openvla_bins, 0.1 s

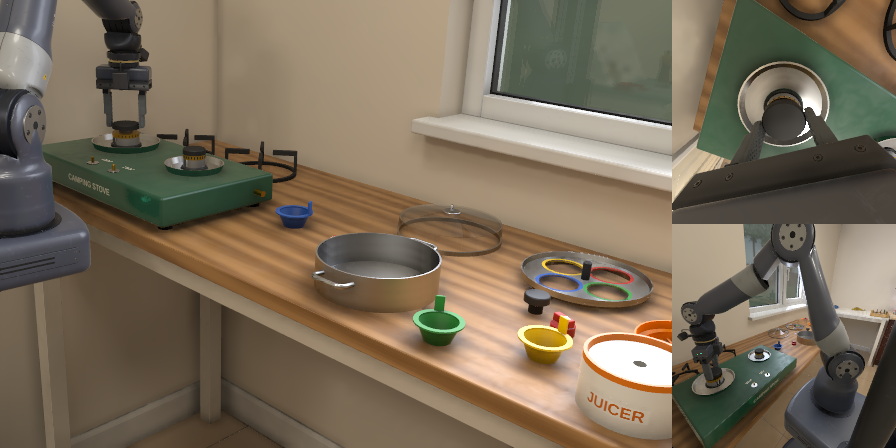R -464 -226 1721, -5 95 32, 100 3 7, 59. Base. Camera 1350, 5 -94 -33

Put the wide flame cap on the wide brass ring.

128 130 129 128 128 128 108 128 128 128
